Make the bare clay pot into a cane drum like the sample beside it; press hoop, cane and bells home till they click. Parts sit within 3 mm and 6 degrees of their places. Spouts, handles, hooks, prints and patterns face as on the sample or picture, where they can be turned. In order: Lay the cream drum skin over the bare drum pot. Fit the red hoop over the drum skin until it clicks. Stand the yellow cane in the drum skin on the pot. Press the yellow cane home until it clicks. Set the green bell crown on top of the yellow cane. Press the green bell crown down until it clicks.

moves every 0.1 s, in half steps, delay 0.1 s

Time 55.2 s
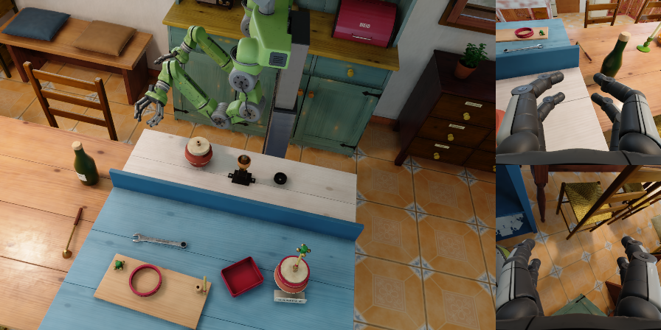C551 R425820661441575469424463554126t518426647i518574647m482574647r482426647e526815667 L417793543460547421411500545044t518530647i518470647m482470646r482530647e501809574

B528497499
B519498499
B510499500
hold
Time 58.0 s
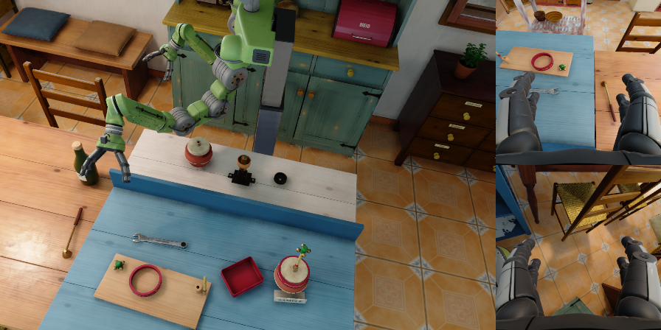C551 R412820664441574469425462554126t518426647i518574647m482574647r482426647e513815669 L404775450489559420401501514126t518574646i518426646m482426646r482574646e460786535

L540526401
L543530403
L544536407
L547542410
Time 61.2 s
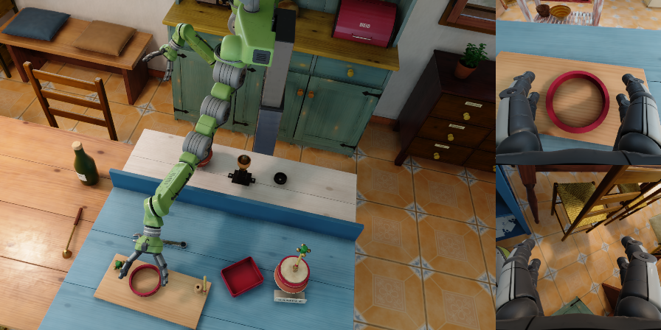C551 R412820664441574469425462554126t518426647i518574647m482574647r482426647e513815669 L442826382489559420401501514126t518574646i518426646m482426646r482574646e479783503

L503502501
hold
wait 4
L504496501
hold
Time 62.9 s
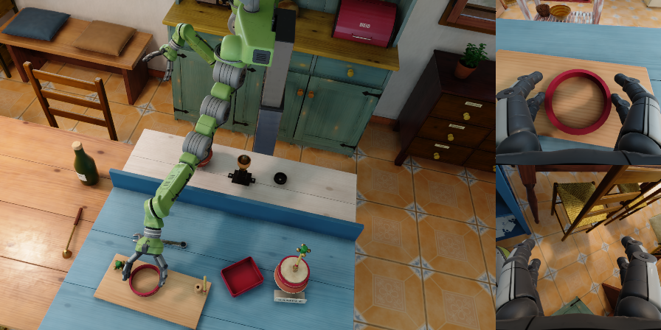C551 R412820664441574469425462554126t518426647i518574647m482574647r482426647e513815669 L442827382489559420401500514106t518561646i518439647m482438646r482562646e479783503

Lt500496500i500504500
Lt500503501i500505501m500508502r500491502
Lt500491502i500524500m500529501r500471501
Lt500474500i500546493m500551495r500449495
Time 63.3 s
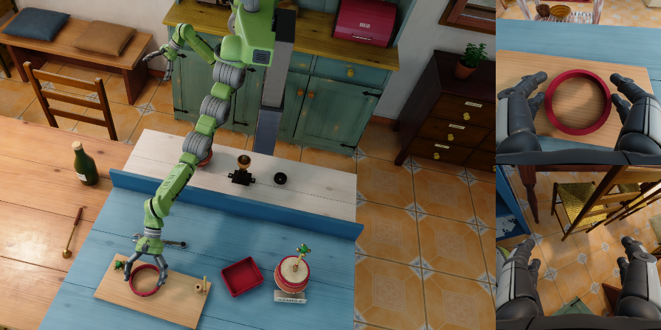C551 R412820664441574469425462554126t518426647i518574647m482574647r482426647e513815669 L442827382489559420401500514094t518556647i518446647m482438646r482562646e479783503

Lt500461495i500555483m500565486r500435486
Lt500471495i500539486
Lt500523499i500463504m500507500r500493500
Lt500531502i500449511m500508500r500491500
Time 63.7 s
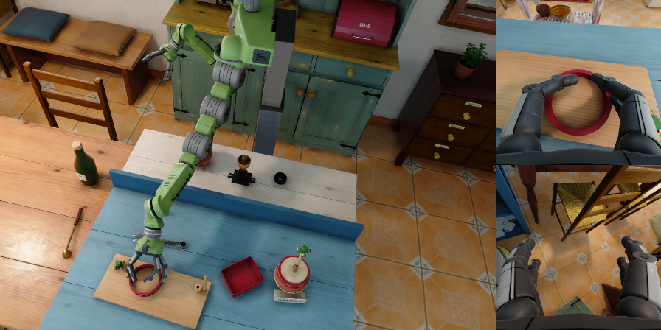C551 R412820664441574469425462554126t518426647i518574647m482574647r482426647e513815669 L442827382489559420401500514008t518522644i518498636m482440646r482560646e479783503

Lm500510500r500490500
Lm500512501r500487501
Lm500514501r500486501
L499484504m500516501r500484501
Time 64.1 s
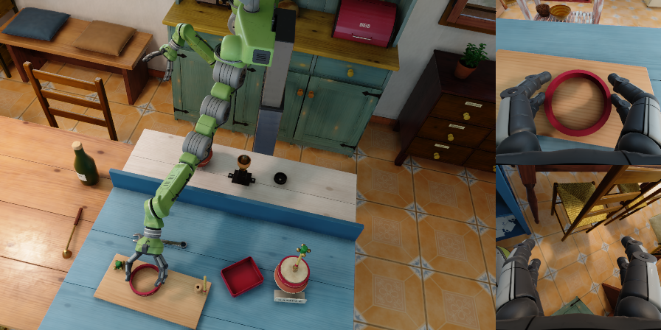C551 R412820664441574469425462554126t518426647i518574647m482574647r482426647e513815669 L442827382489559420401500514087t518553646i518449647m482439645r482561645e479783503

L495464510m500517501r500483501
L482444521m500519501r500482501
L466432537m500520501r500480501
L452428551m500522501r500479501
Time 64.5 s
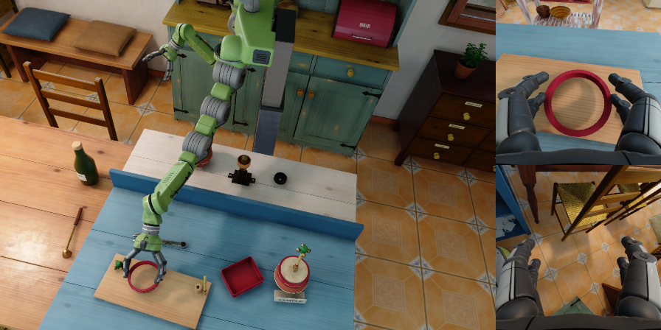C551 R412820664441575469425462554126t518426647i518574647m482574647r482426647e513815669 L440821383489559420401500514089t518553646i518447647m482439645r482561645e479784504

L446428559m500523501r500477501
L441430563m500524501r500476501
L439430563m500526501r500474501
L440432565m500527501r500473501
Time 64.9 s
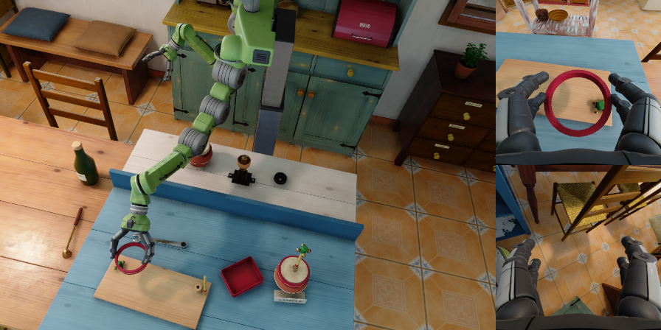C551 R412820664441575469425462554126t518426647i518574647m482574647r482426647e513815669 L429806395489559420401500514090t518553646i518447647m482439645r482561645e474786511

L444436570m500528500r500471500
L448438577m500530500r500470500
L452442582m500531500r500469500
L456444587m500532500r500467500
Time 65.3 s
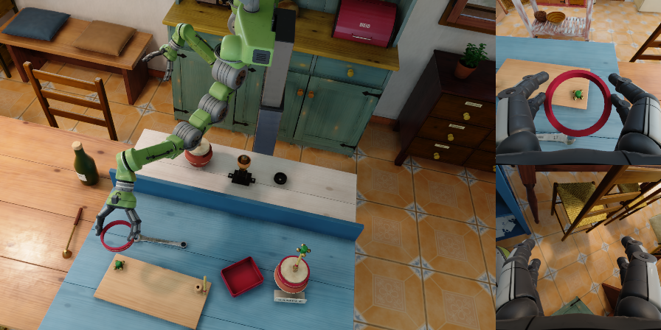C551 R412820664441575469425462554126t518426647i518574647m482574647r482426647e513815669 L417793409489559420401500514090t518553646i518447647m482440645r482560645e468785517

L460448592m500534500r500466500
L466454597m500535500r500465499
L471460599m500536499r500463499e477506544
L474464602m500538499r500462499e480508545
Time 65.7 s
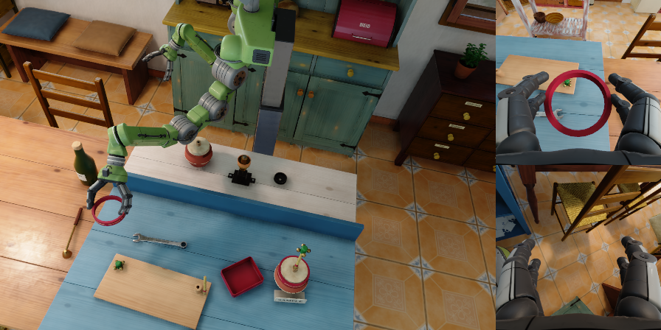C551 R412820664441575469425462554126t518426647i518574647m482574647r482426647e513815669 L408783428488559420401500515090t518553646i518447647m482440645r482560645e463785525

L477468603m500539499r500461498e484506546
L482472606m500540498r500459498e487506549
L484478607500502500500m500541498r500458498
L485484609500504500500m500543498r500457497
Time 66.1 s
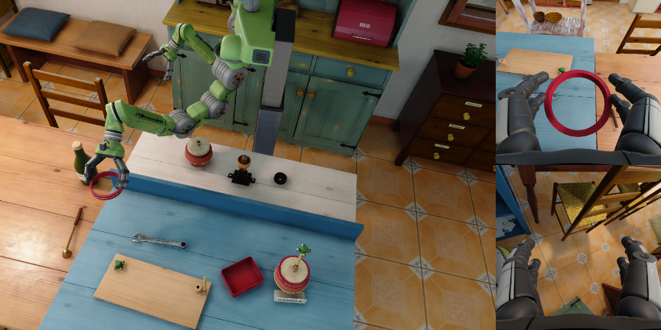C551 R412820664441575469425462554126t518426647i518574647m482574647r482426647e513815669 L402776453488558420401500515090t518553646i518447647m482440645r482560645e459788538

L487490610502506499500m500544497r500456497
L492498611502508499500m500545497r500454497
L494504610502510499500m500546496r500453496
L496508609500512500500m500547496r500452496
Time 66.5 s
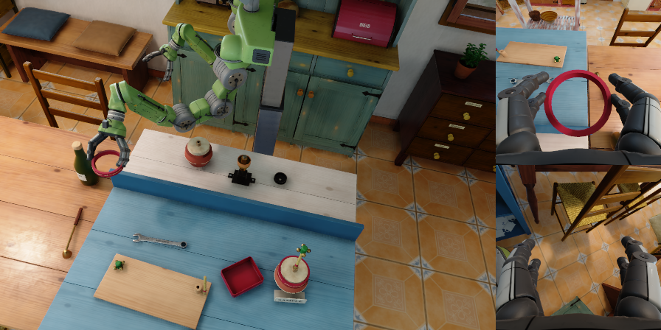C551 R412820664441575469425462554126t518426647i518574647m482574647r482426647e513815669 L399774476483559421402500520090t518553646i518447647m482440645r482560645e461791550

L497514609499512498500
L500520610501514497500
L499524608502516499500
L501528608500518500500
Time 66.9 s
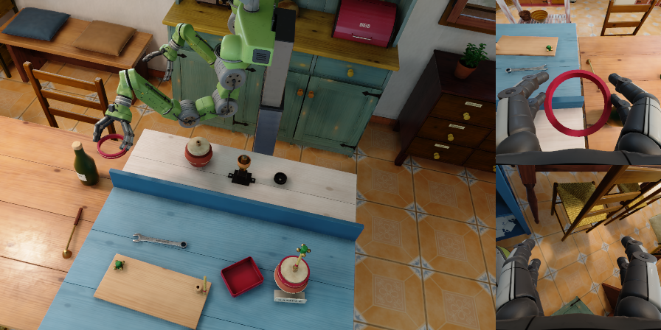C551 R412820664441575469425462554126t518426647i518574647m482574647r482426647e513815669 L398777496477559422404500529090t518553646i518447647m482440645r482560645e465795559

L503528607500518500500
L503528607502518499500
L502528605501518497500
L502530603499516498500
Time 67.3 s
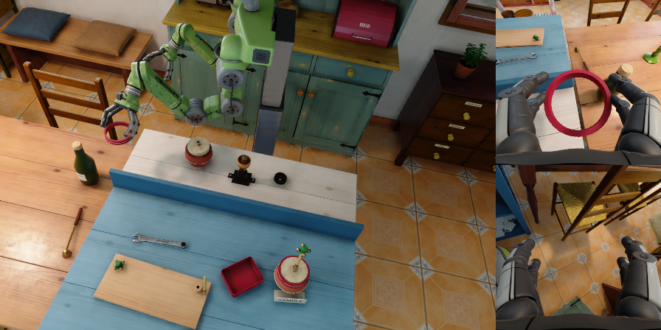C551 R412820664441574469425462554126t518426647i518574647m482574647r482426647e513815669 L398784522465559427410500543090t518553646i518447647m482440645r482560645e476801570

L501530599500516500500
L502528584502514499500
L501524559502510499500
L501516534500506500500
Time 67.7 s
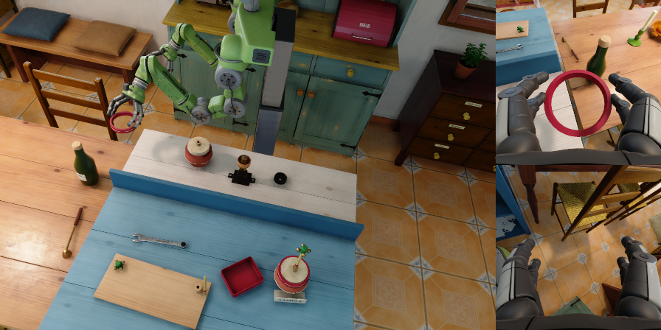C551 R412820664441574469425463554126t518426647i518574647m482574647r482426647e513815669 L398789539458559430414500551090t518553646i518447647m482440645r482560645e480804574

L502508512
hold
L502500499
hold
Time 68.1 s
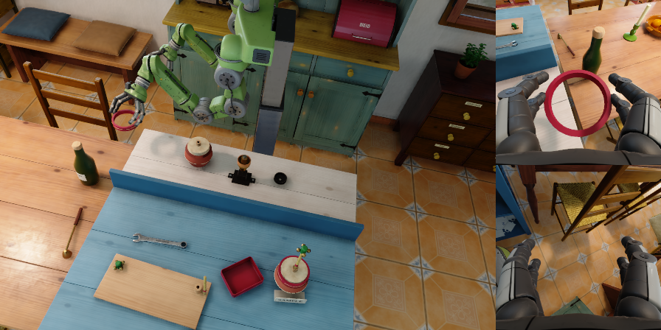C551 R412820664441574469425463554126t518426647i518574647m482574647r482426647e513815669 L398791544457558431416500554090t518553646i518447647m482440645r482560645e482805575

hold
hold
L502500499
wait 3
B497500500
B489501500
B478502500
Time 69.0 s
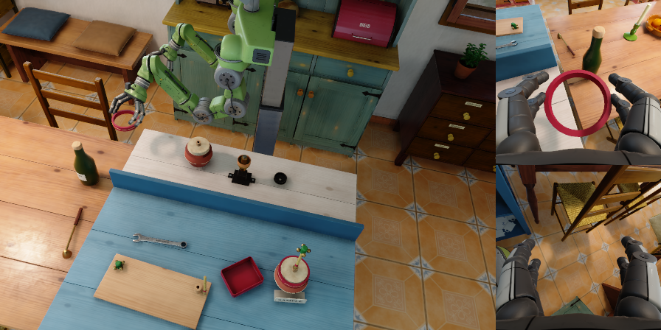C551 R412820664441575469424463554126t518426647i518574647m482574647r482426647e513815669 L398792543457559432416500554090t518553646i518447647m482440645r482560645e482805575

B467503500
B457504500
B448504500
B441505500
